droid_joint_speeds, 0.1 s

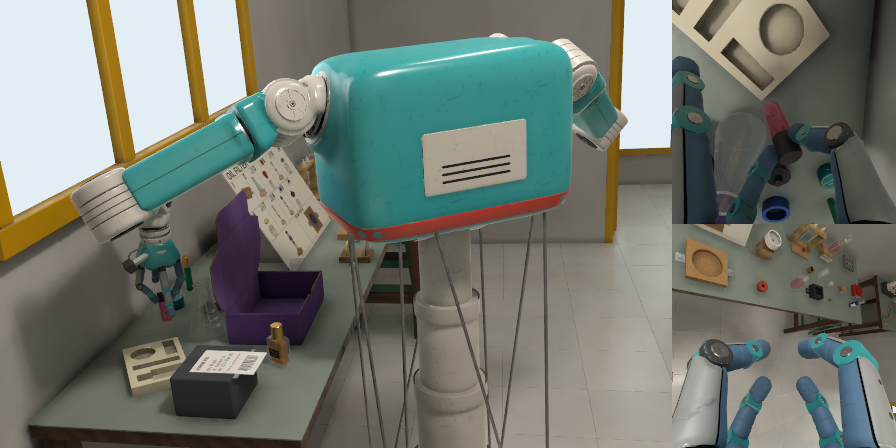R joints 32 49 -10 123 43 -86 109, 525 -299 349, 74 15 -66, 32 -94 14, 36, tips 0 -24 123, 25 0 123, 0 25 123, -25 0 123. L joints -24 71 1 120 61 -75 -65, 254 507 104, 9 3 -100, -6 100 3, 15, tips 0 15 123, 85 0 117, 0 -14 123, -81 0 119. Torso joints 559. Base. Camera -1189 592 685, 90 -29 -31, -33 -94 -8

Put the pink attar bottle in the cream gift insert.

[0.00, 0.00, 0.00, 0.01, 0.00, 0.00, 0.00, 0.72, 0.000, 0.000, 0.000, 0.000, 0.000, 0.000, 0.000, 0.000, 0.000, 0.000, 0.000, 0.000, 0.09, 0.09, -0.29, -0.22, 0.30, -0.30, -0.23, 1.00, 0.000, 0.000, 0.000, 0.000, 0.000, 0.000, 0.000, 0.000, 0.000, 0.000, 0.000, 0.000, 0.000, 0.000, 0.000, 0.00]
